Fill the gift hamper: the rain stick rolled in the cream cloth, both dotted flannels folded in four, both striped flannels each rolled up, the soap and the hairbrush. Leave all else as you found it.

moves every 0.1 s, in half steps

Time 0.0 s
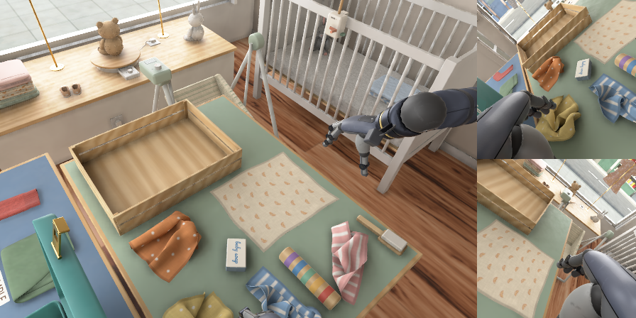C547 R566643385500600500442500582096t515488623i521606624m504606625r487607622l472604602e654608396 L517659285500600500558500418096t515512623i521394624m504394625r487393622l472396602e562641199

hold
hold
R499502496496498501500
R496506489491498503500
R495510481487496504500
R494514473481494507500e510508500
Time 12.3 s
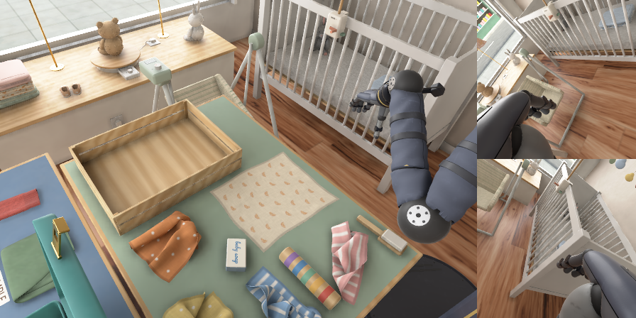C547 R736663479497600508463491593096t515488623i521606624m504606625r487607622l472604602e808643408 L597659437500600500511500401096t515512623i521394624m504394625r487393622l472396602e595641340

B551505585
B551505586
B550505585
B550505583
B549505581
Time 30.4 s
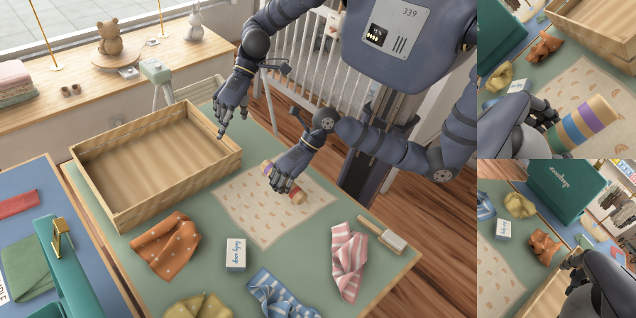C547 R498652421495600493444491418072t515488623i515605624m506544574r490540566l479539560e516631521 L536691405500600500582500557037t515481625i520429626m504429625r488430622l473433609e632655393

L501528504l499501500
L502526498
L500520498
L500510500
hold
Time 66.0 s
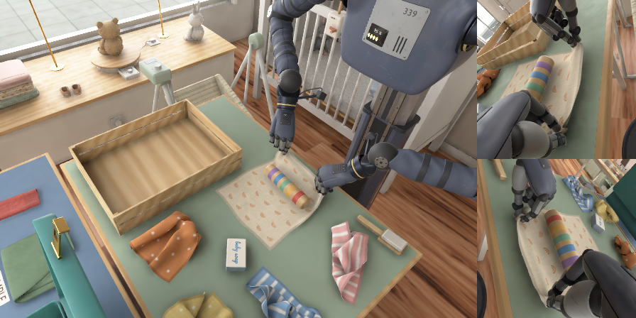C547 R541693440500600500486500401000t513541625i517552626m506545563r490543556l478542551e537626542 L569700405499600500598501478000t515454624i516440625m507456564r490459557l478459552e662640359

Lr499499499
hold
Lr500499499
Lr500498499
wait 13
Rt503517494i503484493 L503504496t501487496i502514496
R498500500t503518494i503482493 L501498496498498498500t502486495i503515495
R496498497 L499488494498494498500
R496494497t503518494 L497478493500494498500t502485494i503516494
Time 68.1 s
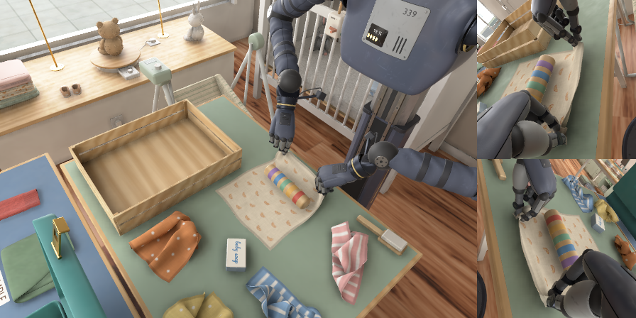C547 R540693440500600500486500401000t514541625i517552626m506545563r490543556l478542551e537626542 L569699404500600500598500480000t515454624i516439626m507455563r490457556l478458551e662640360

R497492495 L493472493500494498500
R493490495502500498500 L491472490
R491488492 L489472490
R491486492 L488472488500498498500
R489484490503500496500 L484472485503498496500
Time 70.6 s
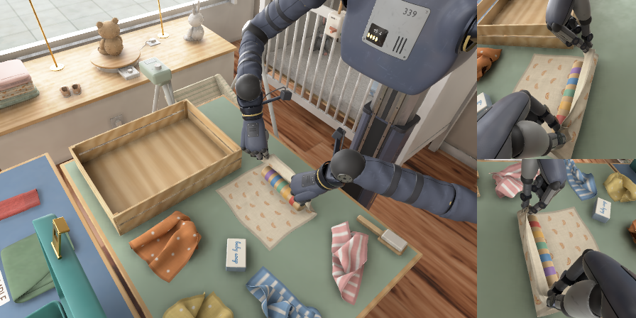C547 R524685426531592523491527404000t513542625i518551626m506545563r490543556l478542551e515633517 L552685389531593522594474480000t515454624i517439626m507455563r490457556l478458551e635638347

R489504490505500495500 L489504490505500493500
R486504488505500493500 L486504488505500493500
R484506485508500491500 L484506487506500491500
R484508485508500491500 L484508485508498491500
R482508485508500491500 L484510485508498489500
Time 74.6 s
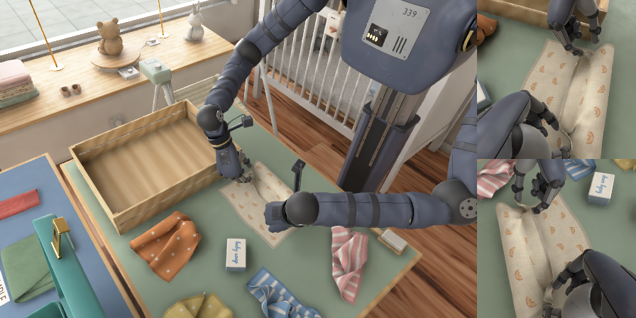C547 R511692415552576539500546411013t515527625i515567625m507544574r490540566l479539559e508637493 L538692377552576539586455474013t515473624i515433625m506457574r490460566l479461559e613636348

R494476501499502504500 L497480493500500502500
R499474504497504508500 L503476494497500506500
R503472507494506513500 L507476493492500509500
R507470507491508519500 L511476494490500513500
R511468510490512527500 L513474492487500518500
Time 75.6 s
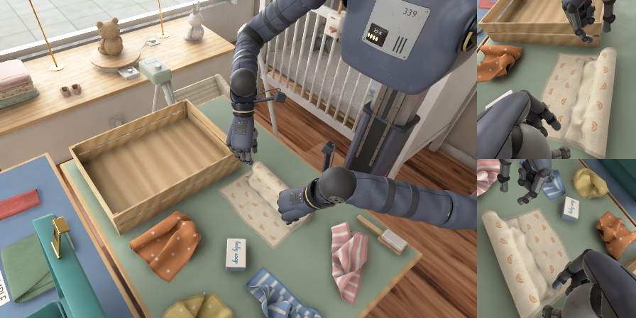C547 R514678419525595518471525408013t515527625i515567625m507544574r490540566l479539559e511633512 L542680373530593523595474480013t515473624i515433625m506457574r490460566l479461559e629634342

R507492505494504511500 L505492497
L502498500498502502500
R500500500
L500502500500500500500
R500500500500502500500 L500500498
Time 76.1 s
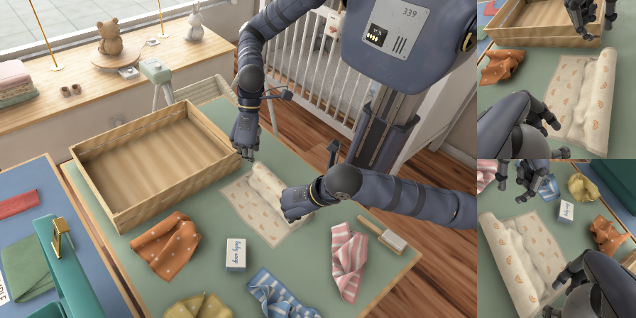C547 R514677419520597515468521408013t515527625i515567625m507544574r490540566l479539559e513633514 L543679372527594520595477480013t515473624i515433625m506457574r490460566l479461559e630634342

R507502497498504502500 L503500494500498502500
R513502494495508505500 L508498491497498504500
R520504491492512511500 L512498486495498505500
R526504490490516514500 L515496480492496509500
R533504487487518516500 L518496475490496511500e536486488
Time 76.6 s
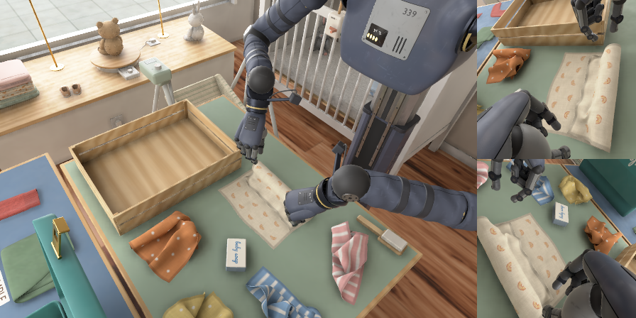C547 R518678417515599509459514410013t515527625i515567625m507544574r490540566l479539559e518636515 L545679369523596518597480483013t515473624i515433625m506457574r490460566l479461559e635633341

R535504485485520516500 L521494473490494511500
R535506485485522518500 L521496471492494511500
R535508485485522518500 L521496471492494511500
R535506485485522518500 L521496473490496511500
R535506483485522520500 L521496473490496511500
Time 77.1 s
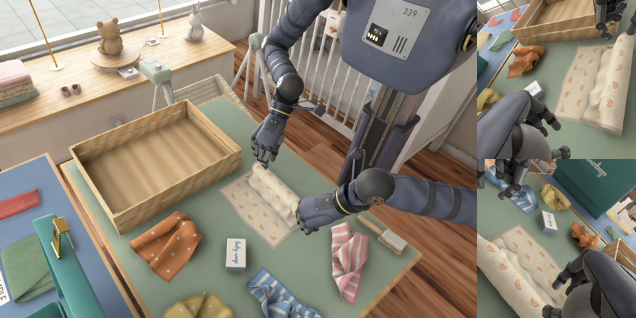C547 R526679413500600493442494419013t515527625i515567625m507544574r490540566l479539559e535644516 L550678361513599510599488489013t515473624i515433625m506457574r490460566l479461559e646629339

R535506483485522520500 L521496471490494513500
R535508485487522518500 L519496471490494513500
R533506487487520516500 L518498475492496509500
R529506486487518516500 L516498478492496509500
R522506489490514513500 L513498482493496507500
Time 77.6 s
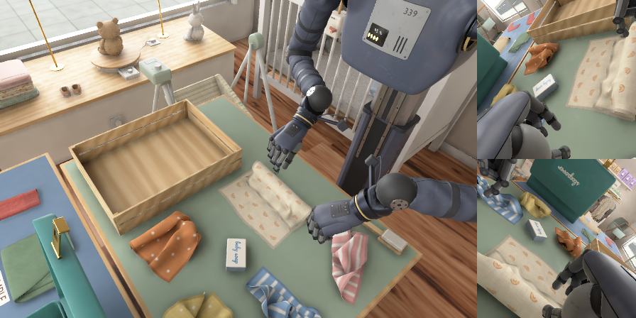C547 R534680409484597483431477432013t515527625i515567625m507544574r490540566l479539559e555649514 L554677355503600503600497494013t515473624i515433625m506457574r490460566l479461559e656626338

R515504492494510509500 L510498487495498505500
R507502497497506506500
hold
hold
hold
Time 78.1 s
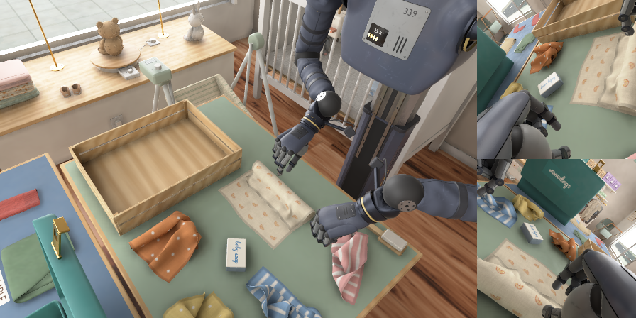C547 R537681407477595480428470438013t515527625i515567625m507544574r490540566l479539559e560649513 L556677352500600500600500495013t515473624i515433625m506457574r490460566l479461559e659625338

hold
Rt500496500i500506501m499500504r500500501
Rt500484502i501517502m499501520r500498512l501499504
Rt500471501i501529501m498522542r499508537l501501526
Rt500468498i505530498m498555544r495539553l497524546
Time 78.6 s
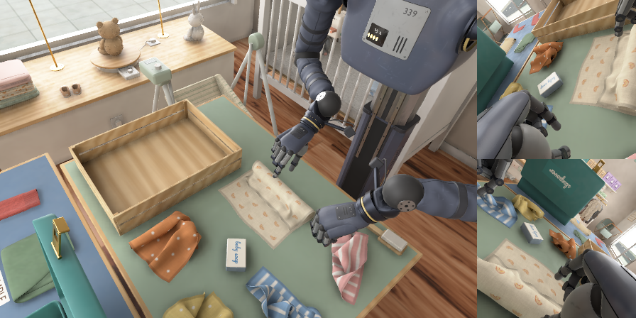C547 R536681407477595480428470438052t515506627i516591628m505554608r489541594l480537577e560649514 L556677352500600500600500495013t515473624i515433625m506457574r490460566l479461559e658625338

Rt500476496i503519497m498553528r498565540l491557539
Ri504510497m500537508r499549518l492561515
Rm500517500r501525500l497537498
Rr500512498l501514495
Rt500506501i501499500m500497500r500503498l501494502
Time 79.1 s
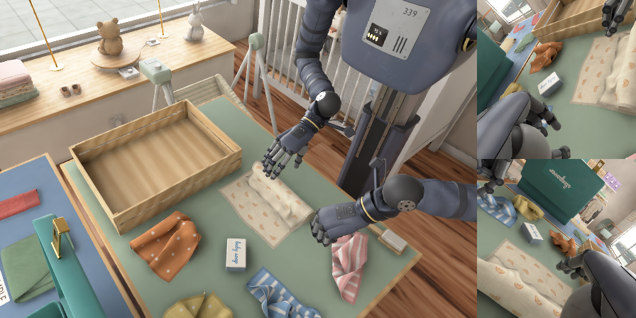C547 R536681407477595480428470438096t515488623i520602626m504605625r488604622l472601604e560649514 L556677352500600500600500495013t515473624i515433625m506457574r490460566l479461559e658625338

R502502498t500516502i501492500m500488500r500492499l501491504
R505504497498502502500t500517501i500492499m500488500l500489504
R505508495495504505500t500513500i500493499m500488500r500488500
R507512493495504507500t500510500i500491499m500488500r500488500l500495500e507504495
R508514489495504507500i500490500m500494500r500490500l500497500e510504491
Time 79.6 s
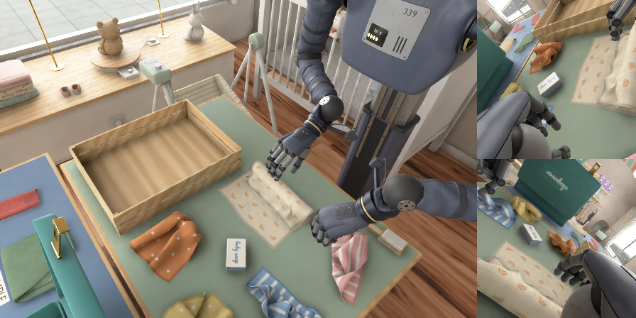C547 R537683406474594478428466440066t515508624i521590625m504588625r488588622l473586609e562650513 L556677352500600500600500495013t515473624i515433625m506457574r490460566l479461559e658625338

R508516489495504507500t500506500i500497500m500501500r500496500l500499500e514504490
R508516491495506505500t500501500i500498500m500498500r500499500l500499500e516502490
R505516493495504505500t500501500i500498500m500498500r500499500
R503516492495502505500t501506500i500494500m500496500
R503516494497502504500t500501500i500499500m500499500
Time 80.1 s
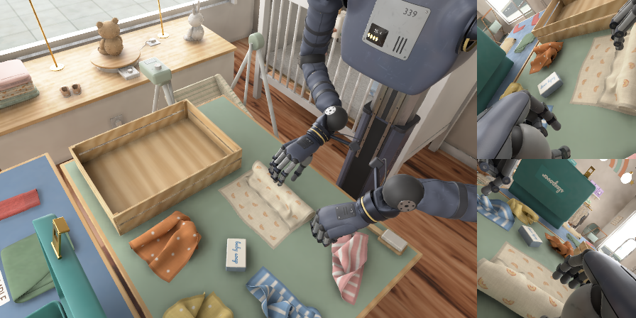C547 R539687404467591475428459445052t515515624i521581625m504583625r488583622l473584609e565650511 L556677352500600500600500495013t515473624i515433625m506457574r490460566l479461559e658625338

R501516496t500498500i501500500m500498500
R498516498i500501500
R496518497t500498500
R496518497
R494516497
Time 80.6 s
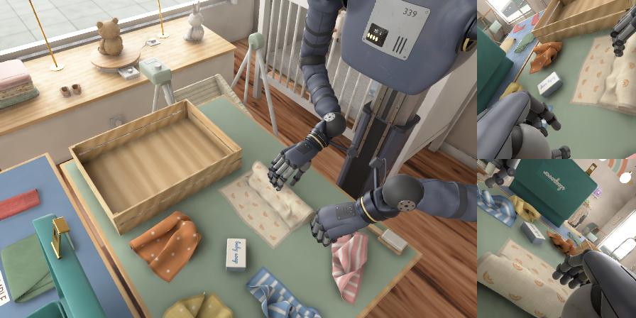C547 R538692403467591475428459445055t515512624i521582625m504582625r488583622l473584609e565651509 L556677352500600500600500495013t515473624i515433625m506457574r490460566l479461559e658625338

R494516497
R494516497
R494516497
R494512497
R496508497
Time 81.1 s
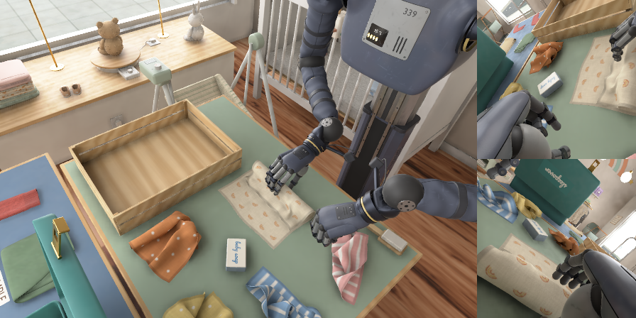C547 R537695402467591475428459445055t515512624i521582625m504582625r488583622l473584609e564651508 L556677352500600500600500495013t515473624i515433625m506457574r490460566l479461559e658625338

R498504498
hold
R500500500
hold
Rt500502500i500498500m500497500r500498500l500498500
Rt500505500i500495500m500495500r500495500l500496500
Ri500495500m500495500r500495500l500496500
Rt500504500i500495500m500495500r500495500l500496500
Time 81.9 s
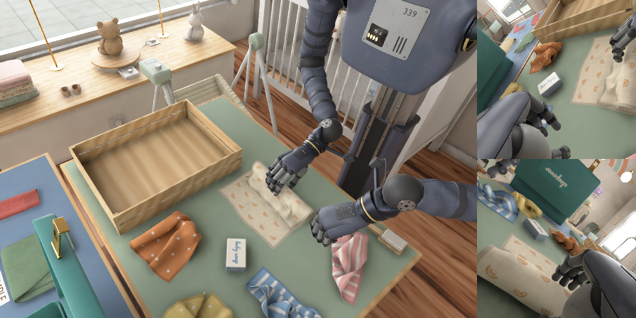C547 R537696402467591475428459445047t515516624i521578625m504578625r488579622l473580609e564651508 L556677352500600500600500495013t515473624i515433625m506457574r490460566l479461559e658625338

Rt500504500i500495500m500495500r500495500l500496500
Rt500504500i500495500m500495500r500495500l500496500
Rt500504500i500495500m500495500r500495500l500496500
Rt500505500i500495500m500494500r500495500l500496500
Rt500501500i500494500m500494500r500495500l500496500
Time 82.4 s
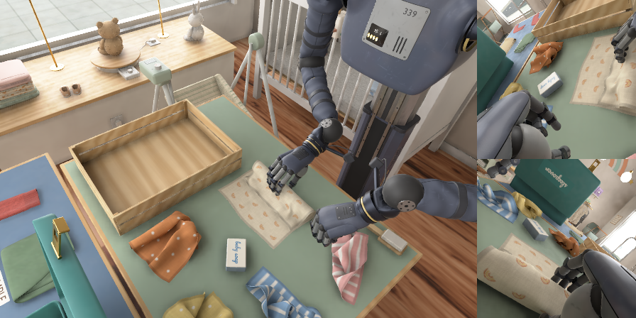C547 R537696402467591475428458445042t515516625i521573626m504573626r488573622l473575609e564651508 L556677352500600500600500495013t515473624i515433625m506457574r490460566l479461559e658625338

Ri500494499m500493499r500494500l500495500
Ri500493499m500493499r500494499l500495500
Rt500503499i500493499m500493499r500494499l500495500
Ri500494500m500493499r500494499l500495500
Rt499503500i500494500m500493499r500494500l500495500
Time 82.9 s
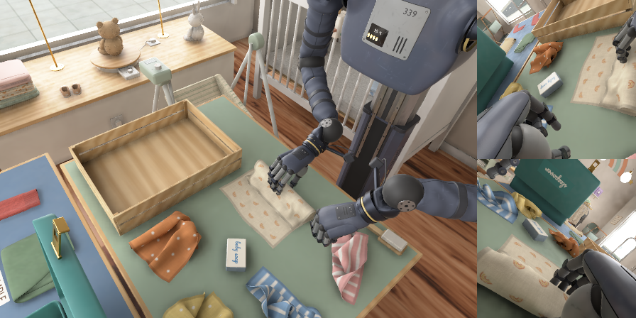C547 R537696402467591475428458445042t516511625i521568626m504568626r487567622l472567609e564651508 L556677352500600500600500495013t515473624i515433625m506457574r490460566l479461559e658625338

Ri500493500m500498499r500494500l500495500
Rt499506500i500496499m501497499r500493499
Rt500514499i500493498m501496498l500498500
Rt500521497i500490497m500494498r501496498
Rt501524497i500489497m500493498r501495498l500499500
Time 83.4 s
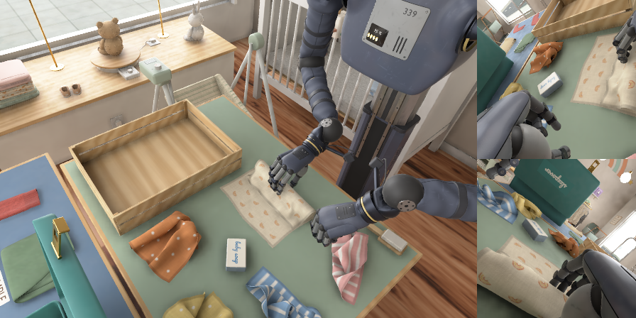C547 R536695402467591475428458445041t516510625i521566626m504566626r487565623l472561609e564651508 L556677352500600500600500495013t515473624i515433625m506457574r490460566l479461559e658625338

Ri500488497r501495498
Rr500496499
Rt500524497l500499500
Rt500524496
hold
Ri499487496
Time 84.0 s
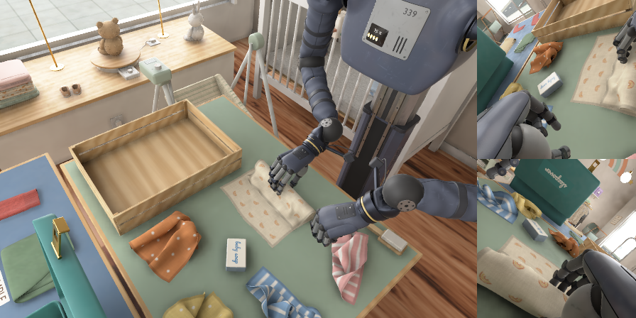C547 R537696402467591475428458445040t516511625i521567626m504566626r487565622l472560609e564651508 L556677352500600500600500495013t515473624i515433625m506457574r490460566l479461559e658625338

Rm500492497
R498500500502500498500
R496494497505500495500
R491486494508502489500
R489478492510500486500
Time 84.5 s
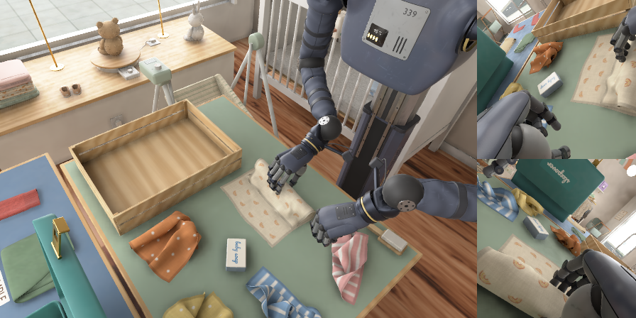C547 R536694401472594479425465444040t516511625i521567626m503566626r487565622l472560609e564652507 L556677352500600500600500495013t515473624i515433625m506457574r490460566l479461559e658625338

R489478492513500482500
R489480492513500480500
R489484490514500478500e468508470
R489488490516500478500e451508466
R489490492518500479500e455506464
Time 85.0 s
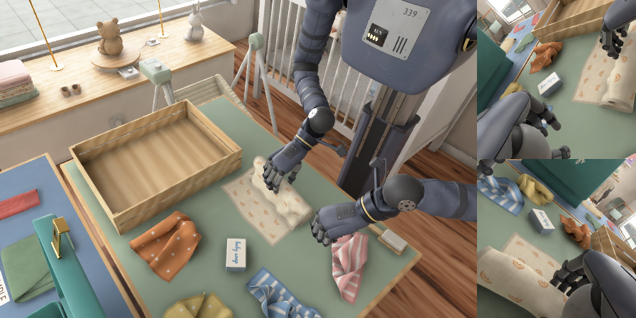C547 R534690399490599492421487440040t516511625i521567626m503565626r487564622l472560609e558654500 L556677352500600500600500495013t515473624i515433625m506457574r490460566l479461559e658625338

R491492494518500477500e459504463
R491492492516500476500e454502462
R491494492516500476500e460502461
R491496494518500477500e462500459
R493496493518500477500e456496460
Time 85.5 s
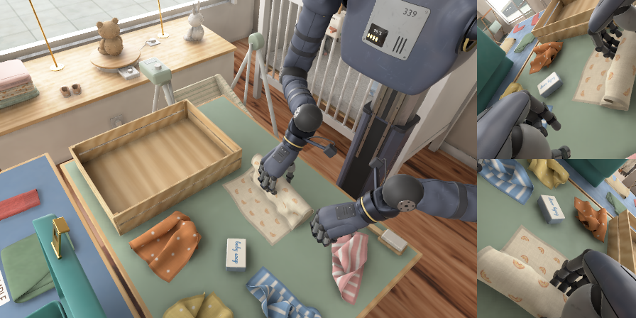C547 R532689398511599508421514440040t516511625i521567626m503565626r487564622l472560609e547654490 L556677352500600500600500495013t515473624i515433625m506457574r490460566l479461559e658625338

R493498493518500479500e450492461
R493500495518500479500m501493498e449490465
R490500496516500476500e461490465
R491500494516500476500e465490466
R493500495516500476500e463486466
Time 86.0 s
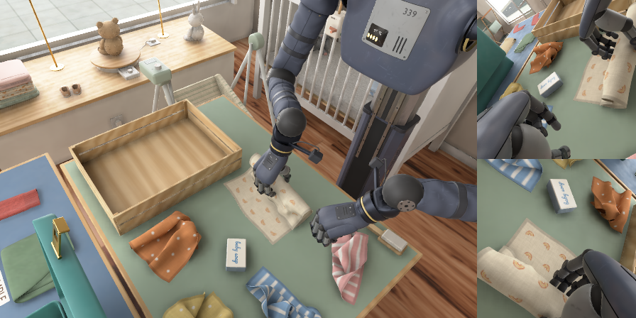C547 R531689397531592523427539444039t516511624i521567626m504565626r487564622l472560609e536652480 L556677352500600500600500495013t515473624i515433625m506457574r490460566l479461559e658625338

R493502495518500479500e457484467
R493502495518500479500e457482469
R495504495516500478500e458480471
R494502497516500478500e462478473
R494502497513500480500e465480476
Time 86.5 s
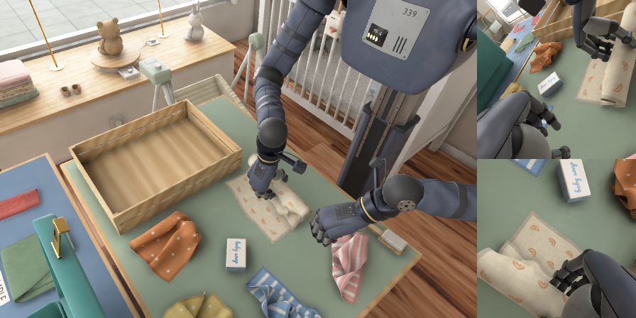C547 R530689397548579537437561452039t516512624i521567626m504565626r487564622l472560609e525647472 L556677352500600500600500495013t515473624i515433625m506457574r490460566l479461559e658625338

R496502497511500484500e473484481
R498504498508500489500
R498502500505500495500e489492492
R500500500e492494497
hold
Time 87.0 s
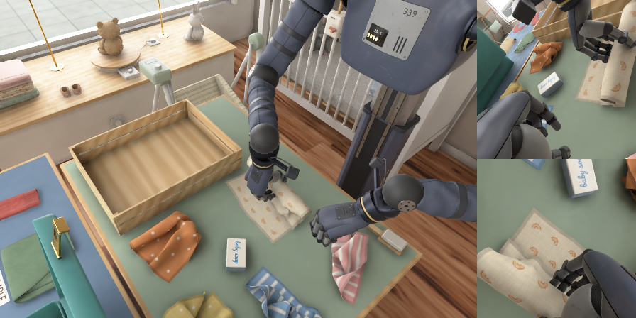C547 R530689397554574541441567456039t516512624i521567626m504565626r487564622l472560609e520644468 L556677352500600500600500495013t515473624i515433625m506457574r490460566l479461559e658625338

hold
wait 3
R498502500500500498500
R496504497503500496500
R494506497
R495508495502500498500
